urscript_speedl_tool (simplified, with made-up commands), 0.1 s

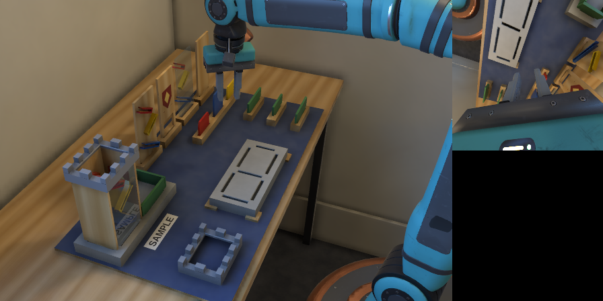R 8 637 1076, 0 100 0, -98 0 -22, 28. Camera 842, 0 60 80, 100 0 0

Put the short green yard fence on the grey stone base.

speedl(in_tool([-0.161, -0.141, 0.094, -0.01, -0.01, 0.57]), a=5)
rq_move(189)
